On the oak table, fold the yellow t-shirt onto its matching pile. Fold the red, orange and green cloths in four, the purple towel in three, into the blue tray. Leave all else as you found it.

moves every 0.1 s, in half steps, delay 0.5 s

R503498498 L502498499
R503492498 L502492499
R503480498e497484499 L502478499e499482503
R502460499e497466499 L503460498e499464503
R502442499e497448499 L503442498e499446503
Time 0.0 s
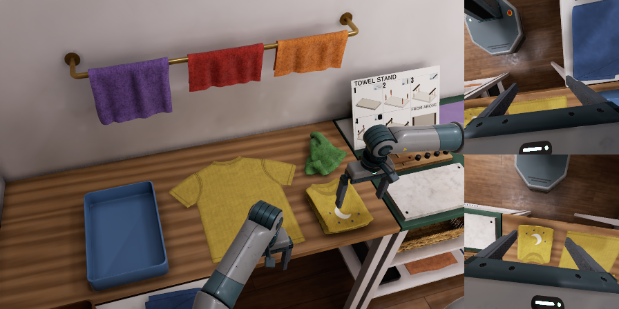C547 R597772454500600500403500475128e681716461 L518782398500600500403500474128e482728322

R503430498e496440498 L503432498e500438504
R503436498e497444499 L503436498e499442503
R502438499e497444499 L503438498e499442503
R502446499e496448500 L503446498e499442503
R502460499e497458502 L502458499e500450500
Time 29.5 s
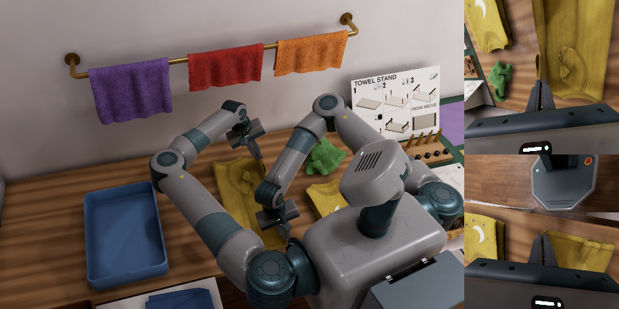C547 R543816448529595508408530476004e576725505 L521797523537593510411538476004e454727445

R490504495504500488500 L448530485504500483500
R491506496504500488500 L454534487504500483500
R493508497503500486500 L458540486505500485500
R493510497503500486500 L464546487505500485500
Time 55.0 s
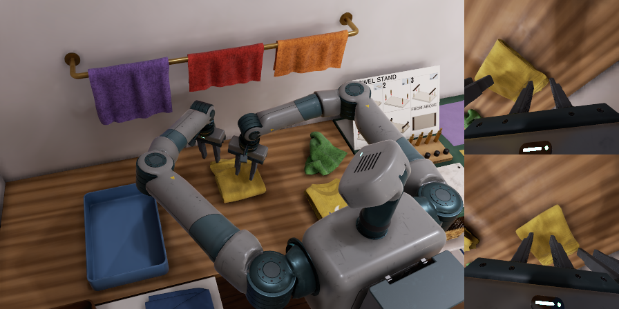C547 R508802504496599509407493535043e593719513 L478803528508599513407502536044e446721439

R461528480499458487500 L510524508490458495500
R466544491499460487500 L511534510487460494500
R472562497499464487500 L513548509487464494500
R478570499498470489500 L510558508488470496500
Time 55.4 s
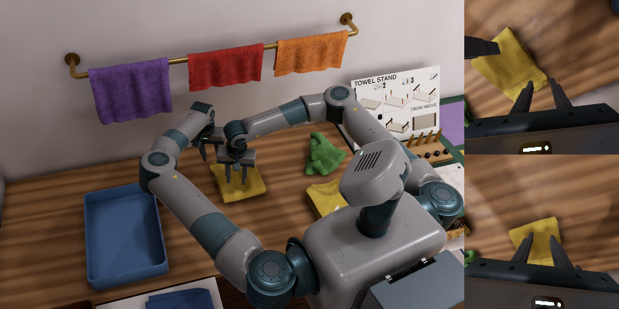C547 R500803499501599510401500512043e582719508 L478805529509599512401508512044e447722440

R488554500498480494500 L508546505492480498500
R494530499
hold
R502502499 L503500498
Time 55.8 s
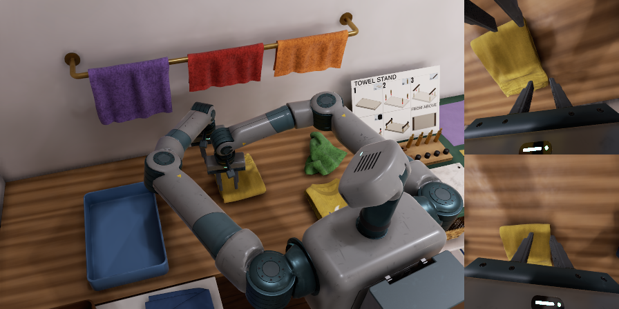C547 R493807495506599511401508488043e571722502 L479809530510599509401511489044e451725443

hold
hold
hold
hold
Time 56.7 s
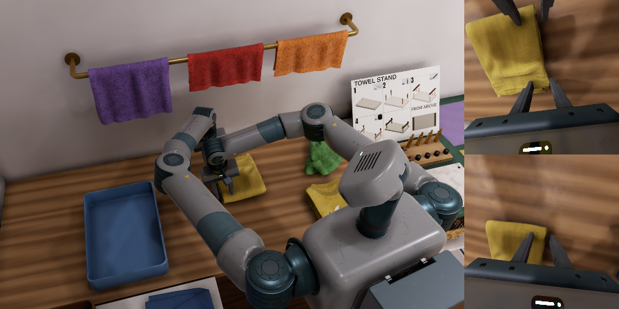C547 R490817495510599511404512475043e566729498 L481817531511599504404512475044e456731447

hold
R504504500 L502504499
R504510500 L502510499
R504514500 L503514498
R504516500 L503516498
R504516500 L503516498
R504516500 L503516498
R504516500 L503516498e510510505
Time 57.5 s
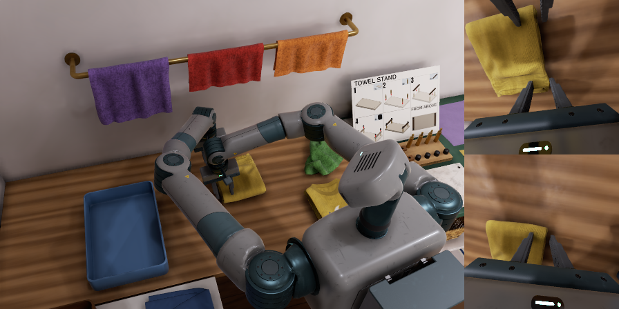C547 R490817495510599511404512475043e566729498 L480817531511599504404512475044e456731447

R506516498 L502516499
R506512498
L502506499
R503504498
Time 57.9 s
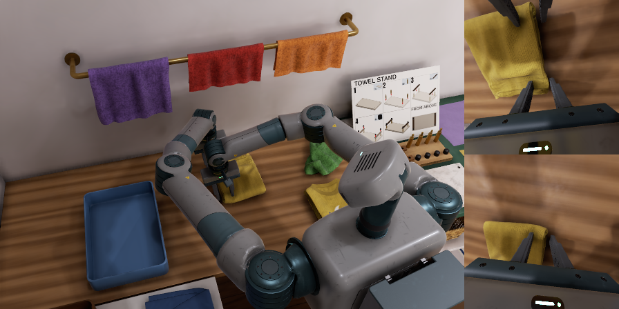C547 R491820496510599511404512475043e566731498 L481820531511599504404512475044e456733447

hold
hold
R510504501502500496497 L507502500502500496497
R515502502504500491500 L514502503504500491496
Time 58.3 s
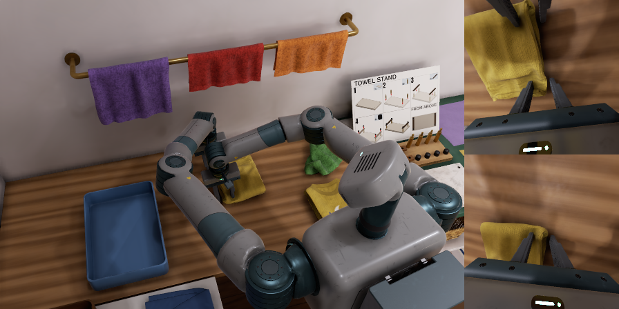C547 R491823496510599511404512475043e566732498 L481823531512599504404512475044e457734447

R521502503504500488497 L518504503504500488500
R521502503503500486500 L521504503503500486497
R518504503502502489497
L514504500501500494497
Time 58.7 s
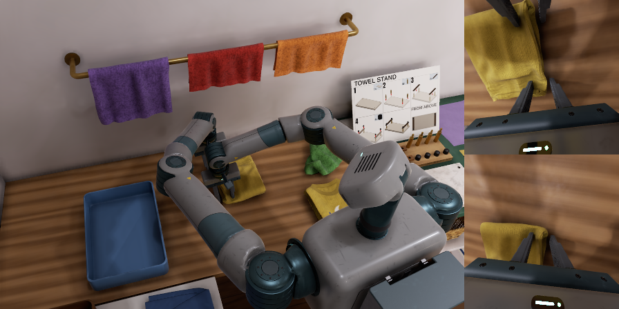C547 R491823496510599511404512475043e566732498 L481823531512599504404512475044e457734447

R510504501501500497497
L510504501501500497497
R507504500499500498497
R508504502501500497500 L507504500502500499497
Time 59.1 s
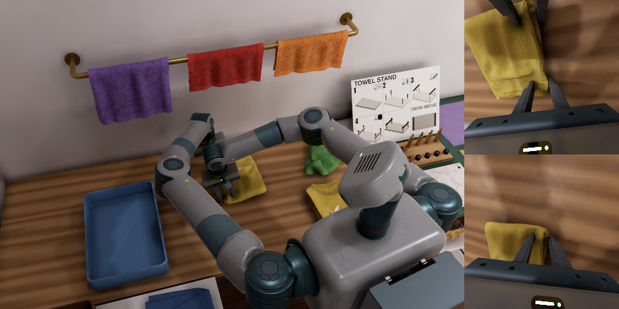C547 R493823496516598513405519475035e564732497 L482823532518598506405519475037e456735446

R506504501501500497497 L507504500502500499500
L504504500502500499497
R504504500500500500497
L503504498500500500497
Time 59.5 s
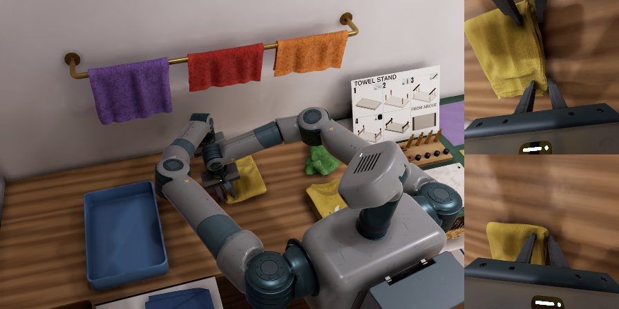C547 R494823496517598513405520476033e563732497 L483823532519598506405520475032e456736446

R504504500500500500497
L503504498500500500497
R504502500500500500493 L503502498500500500493
L504504500
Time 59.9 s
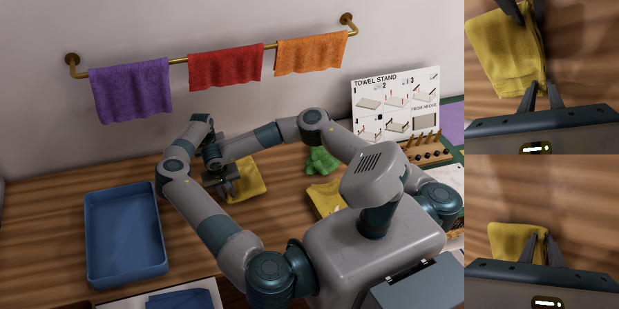C547 R494823496518597513405521476025e563732496 L484823532520598507405521475026e456736446

R504504500500500500493 L504504500498500501493
R504504500
R504504500498500501496 L502506499499500503496
hold
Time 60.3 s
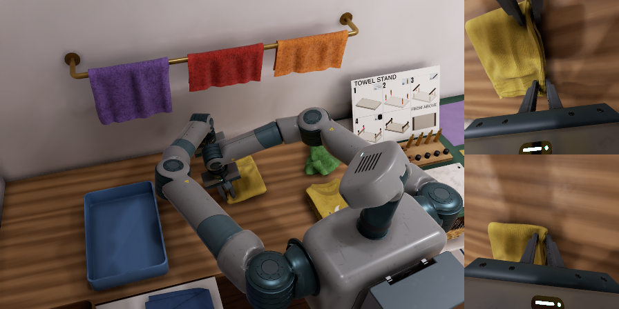C547 R495823497518597514405521476017e563732496 L484823532520598507405522476018e456736446

R503506498498500501497 L501506497501500502497
hold
R502506496500500500497
R502506496500500500504
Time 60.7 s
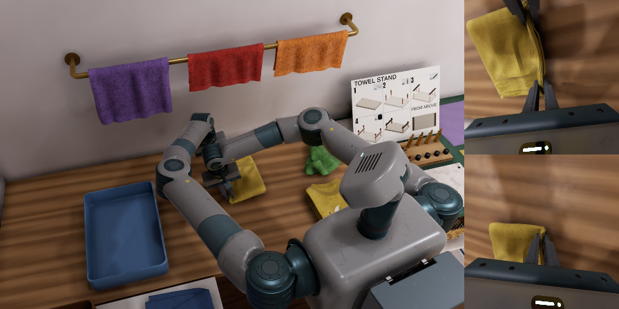C547 R495822497519597514405521476011e563732496 L484822532521598507405522476012e456736446

L501506497498498501497
L501506497498498501504
L501506497498500501504
hold
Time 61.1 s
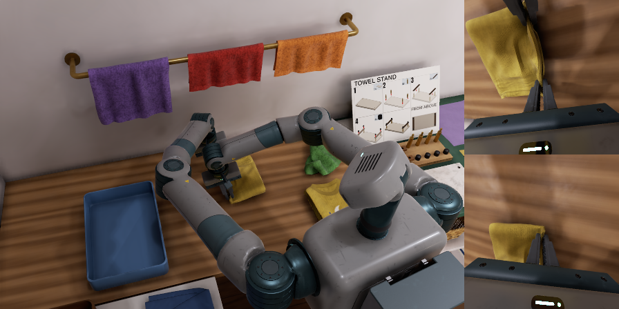C547 R495822497518597514405521476007e564732497 L485822532520598507405521476008e456736446

hold
hold
R504490495500498504500 L502492496502498503500
R507476493503498508500 L506476494503498508500
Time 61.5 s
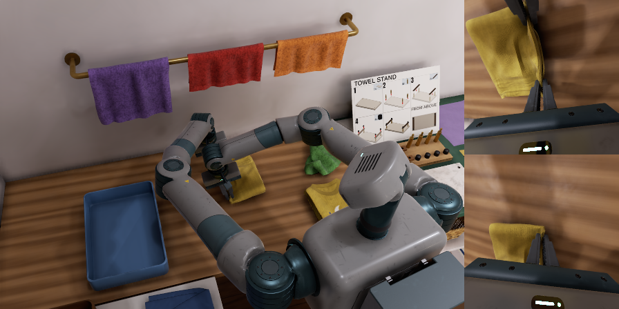C547 R495822497519597514405522476007e563732496 L485822532520598507406521475007e456736446

R511462491504498510500 L509464492504498510500
R514454489504498510500 L514454489504500510500e492464498
R519452485504500510500 L519452485504500510500e491460494
R523454483503500508500 L521452484504500510500e494462499
R524456482501500509500 L523456481504500510500e494466499
R524462482501500509500 L523460483503500508500e496466498
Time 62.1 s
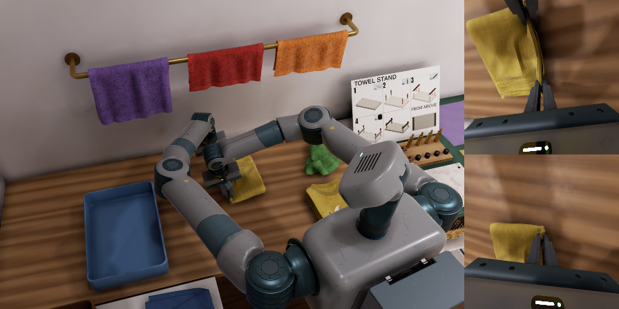C547 R495821497517597515405520476007e565730497 L485821532519598508405520475007e455735446

R518470487 L518470487502500506500
R511482491
hold
R502496499
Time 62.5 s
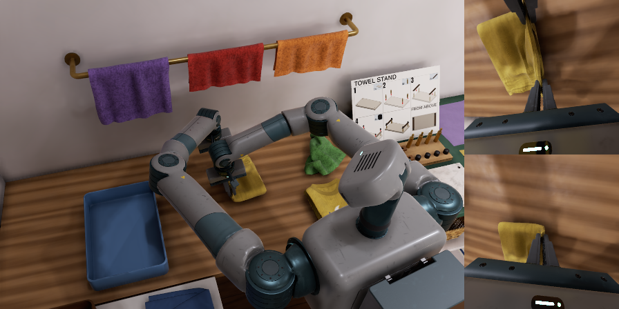C547 R497814495512598517404516476007e569724501 L487814530514599510404516475007e453728444

hold
hold
hold
hold
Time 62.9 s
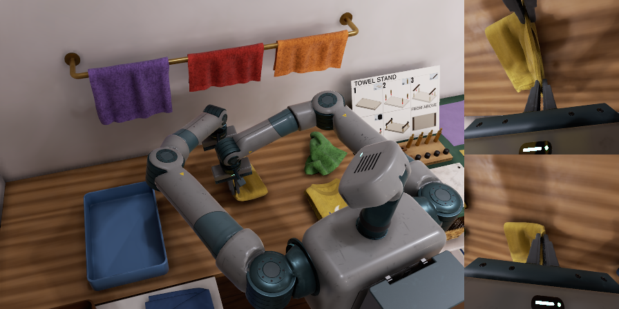C547 R500809493508598518404512476007e574721504 L489809528510599511404512475007e452723444

hold
L504498500
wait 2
R515480493499498503500 L514480491501498502500
R526462486500498504500 L524462485500498504500
R537446479500496507500 L532446480500498507500
R540442477497496507500 L537442476497498507500
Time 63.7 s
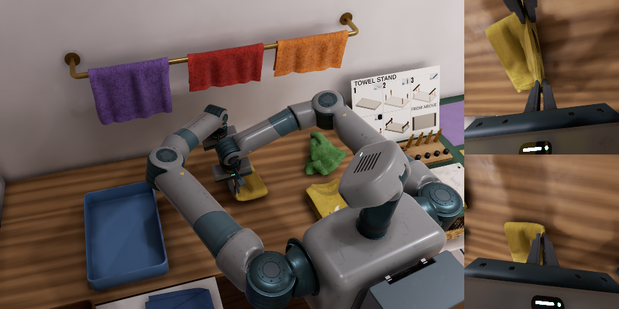C547 R500809493508598518404512476007e574721504 L490809528510599511404512475007e452723444

R542442476497496507500 L536440475497498507500
R541442474496496505500 L535442473497496507500
R540444470496496505500 L532442468497494507500
R538444467496494505500 L531444464496492505500
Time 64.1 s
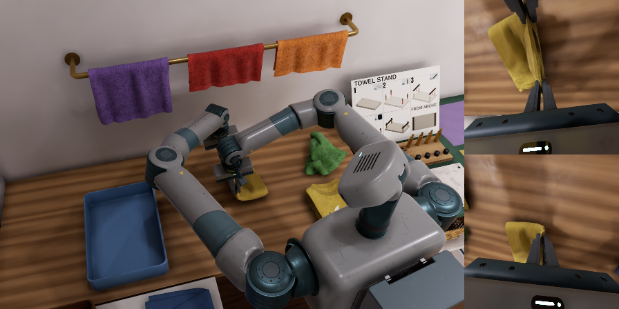C547 R501807492507598518404511475007e576719505 L491807528509599511404512475007e452721444

R539444464498492504500 L529444460496492505500e505456497
R539446464497490502500 L527446460496492505500e505458497
R539446464497490502500 L527446460496492505500e507454496
R539448461495490503500 L525448458496490505500
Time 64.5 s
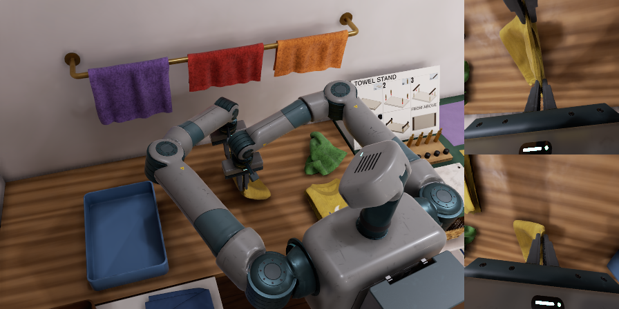C547 R508798489503599517404507473007e583714508 L496798524505599510404508473007e452715444

R537450458495490503500 L522450453495490503500
R534454453497488502500e523468502 L520454445497488502500
R531460447496486500500 L514460439496486500500
R527464442496484500500 L510464434496484500500
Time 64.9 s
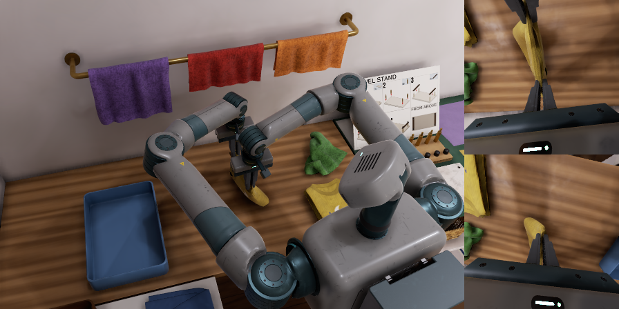C547 R513789483499599516405504469007e589708510 L501789518502600509405505469007e453707443

R526466441494484499500 L507466432496484500500
R526468441494484499500 L507468432496484500500
R526470441496484500500 L506468430496484500500
R525472439497484499500 L507472429494484499500
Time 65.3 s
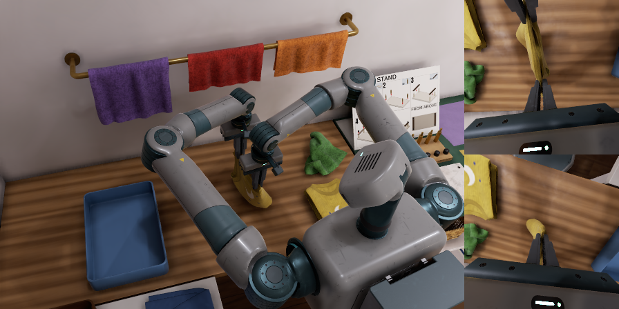C547 R519782477497599513407502464007e593703510 L505782511499600507407502464007e452700441

R523480438497484499500 L505478429496484500500
R519486436497484499500 L501486426497484499500e477480467
R517492437499484498500 L500492425497484499500
R514494437500484500500 L500492425500484500500
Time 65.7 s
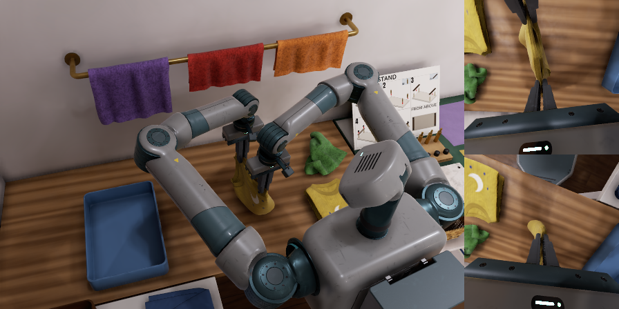C547 R522777469496599511410501457007e594699510 L506777502499600506410501457007e449696437

R514494437500484500500 L500494425500484500500
R514494437500484500500 L497494424498486501500
R516494435497484499500e470488483 L500494425497486499500
R515496438497486499500e469488482 L499494427497486499500
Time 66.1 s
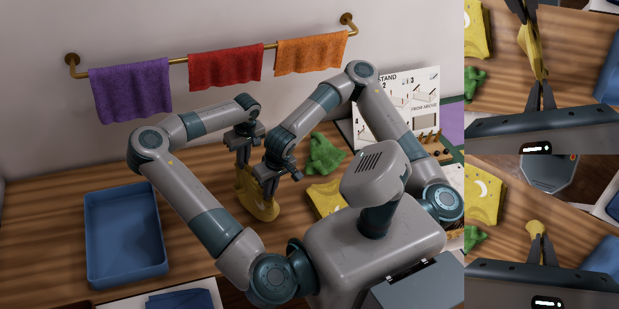C547 R526773460495599509414500449007e593696509 L506773491498600504414500449007e445692432

R512496455e480490487 L500496448
R507498474500494500500e487500494 L500498469500494500500
L501498487
hold
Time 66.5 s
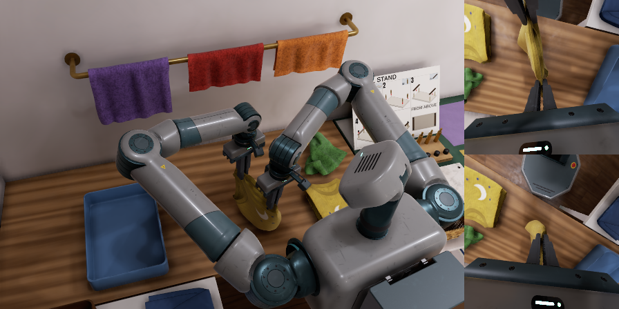C547 R528772449494599509419500441007e587695506 L506772478498600504419501441007e441689425

hold
hold
hold
hold
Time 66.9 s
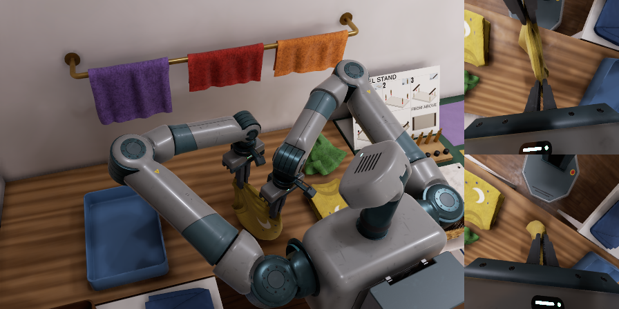C547 R530772441494600508423500436007e583693504 L505772469498600503423501437007e438688421

hold
hold
hold
hold
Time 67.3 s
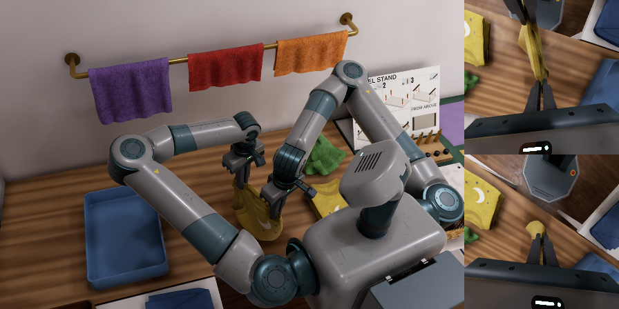C547 R530772441494600508423500436007e583693504 L505772469498600503423500436007e438688420

R504482500500498500500 L504482500500496500500
R508466502500496500500 L504466500500494500500
R510452505500494500500 L506452501500494500500
R513448506500494500500 L506448501498494501500
R511446507500492500500 L506446501498494501500
R511450507 L506448501498494501500
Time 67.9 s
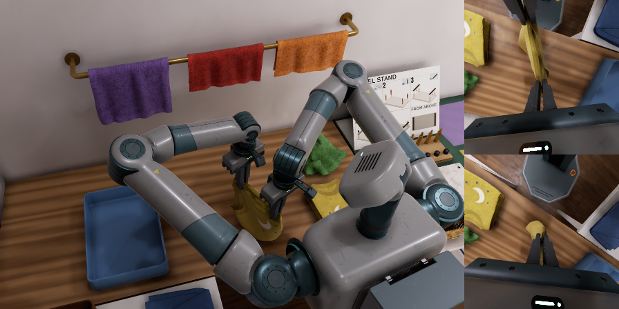C547 R530772441494600508423500436007e583693504 L505772469498600503423501436007e438688420

R509462504 L504462500
L504478500500496500500
R504490500500498500500
hold
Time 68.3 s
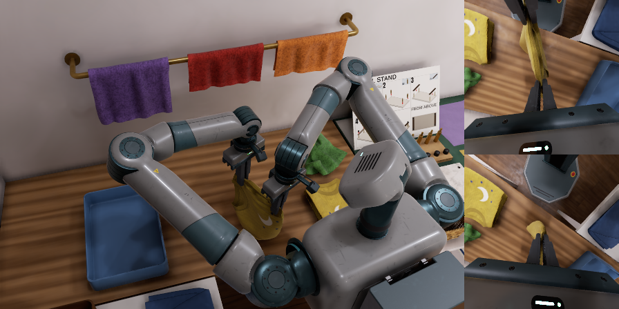C547 R531766441493599508425500434007e585690504 L506766469498600503425501434007e438685419

hold
R502498499
hold
B500500495
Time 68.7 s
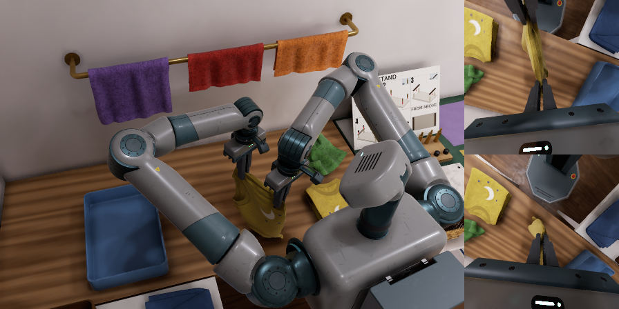C547 R532760442493600507426500432007e589686504 L506760469498600502426500432007e439682419

B500500484
B500500469
B500500456
B500500445
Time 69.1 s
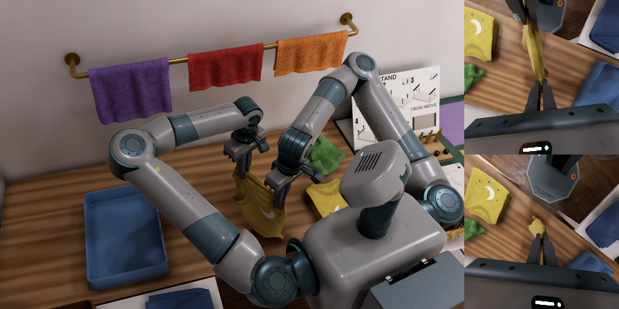C547 R532759443493600507427500432007e589686504 L506759469498600502427500432007e439681419

L504498500501500502500 B500500436
B500500430
B500500428
B500500429
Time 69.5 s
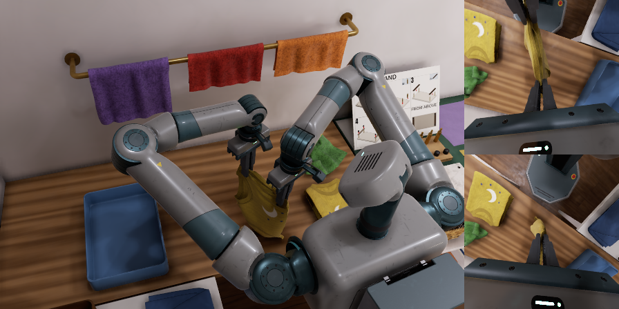C547 R535759445494600508424500436007e595686503 L511759473499600502424500436007e442681425

B500500434
B500500441
B500500451
B500500464
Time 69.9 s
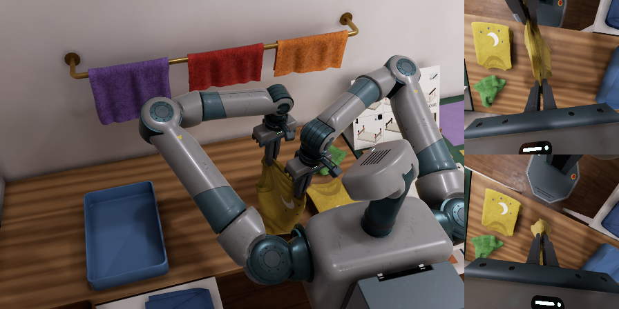C547 R551759452495600508413500451007e620686498 L532759484499600503413500451007e455681451

B500500479
hold
hold
B500500500
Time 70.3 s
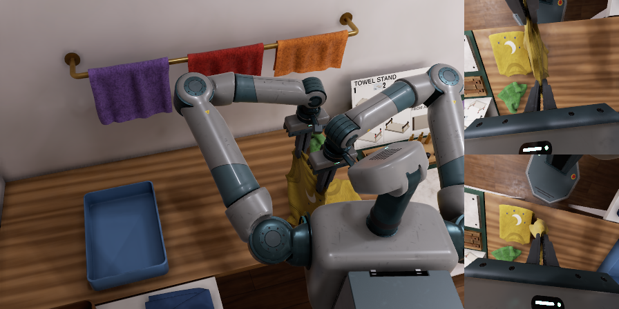C547 R566759456497600509406500467007e645686488 L553759491499600503405500467007e474681474

hold
hold
hold
hold
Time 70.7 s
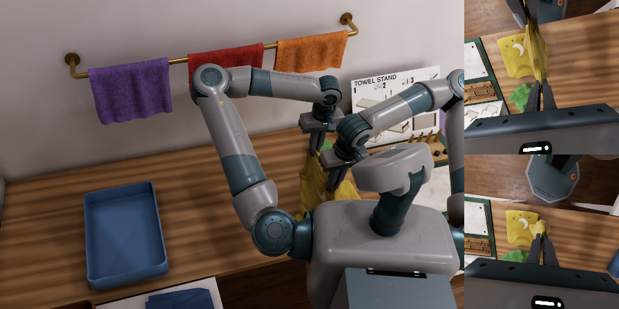C547 R574759457497600510403500476007e654686483 L565759493499600503403500476007e482681482

hold
hold
hold
hold
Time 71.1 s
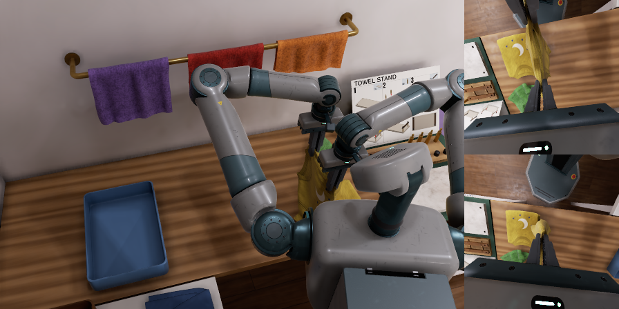C547 R574759457498600510403500476007e654686483 L565759493499600503403500477007e482681482

hold
hold
hold
hold
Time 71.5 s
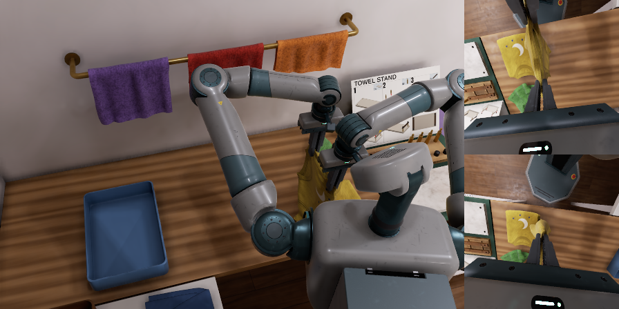C547 R574759457498600510403500476007e654686483 L565759493499600503403500476007e482681482

hold
hold
hold
hold
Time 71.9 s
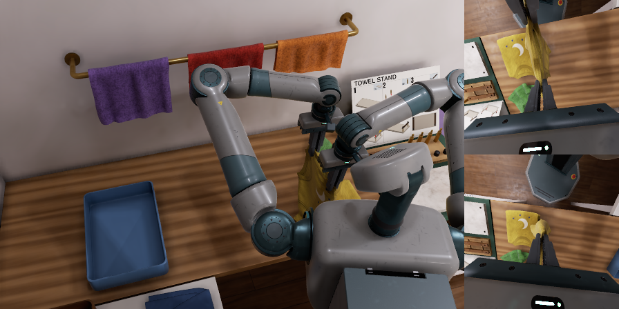C547 R574759457498600510403500476007e654686483 L565759493499600503403500476007e482681482

R501494497 L501494497
R502478499 L501478497
R502458499 L500456500
R503442501500498500500 L500442500500498500500
